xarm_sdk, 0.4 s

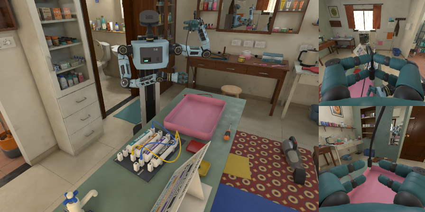R 425 242 255, 27 96 -2, 96 -27 1, 24, tips 19 -20 109, 19 20 109, -19 20 109, -19 -20 109. L 354 251 614, 81 -58 -4, -58 -82 0, 1, tips 19 9 109, 19 -8 108, -19 -11 108, -19 13 108. Base. Camera 1709 -232 764, -86 16 -49, 19 98 -1
right.set_servo_cartesian([425.3, 241.8, 255.0, 148.8, -88.7, 105.5])
right.set_gripper_position(186)
right.move_thumb(18.5, -20.1, 108.9)
right.move_index(18.6, 20.5, 109.0)
right.move_middle(-18.6, 20.4, 109.1)
right.move_ring(-18.6, -20.3, 109.1)
left.set_servo_cartesian([353.6, 250.6, 614.1, -175.7, -87.5, -39.7])
left.set_gripper_position(8)
left.move_thumb(18.6, 9.2, 108.5)
left.move_index(18.6, -8.1, 107.9)
left.move_middle(-18.6, -11.5, 108.1)
left.move_ring(-18.6, 12.6, 108.2)
base.move(0.0, 0.0, 0.0)

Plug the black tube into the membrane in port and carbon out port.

right.set_servo_cartesian([427.3, 279.3, 266.6, 153.7, -88.6, 96.5])
right.set_gripper_position(185)
right.move_thumb(18.5, -21.0, 108.8)
right.move_index(18.6, 20.6, 109.0)
right.move_middle(-18.6, 20.5, 109.0)
right.move_ring(-18.6, -21.1, 109.4)
left.set_servo_cartesian([353.5, 250.4, 614.2, -174.8, -87.5, -40.7])
left.set_gripper_position(0)
left.move_thumb(18.6, 4.1, 105.0)
left.move_index(18.6, -0.2, 102.0)
left.move_middle(-18.6, -3.6, 102.8)
left.move_ring(-18.6, 3.6, 102.3)
base.move(-0.1, 0.1, 0.0)
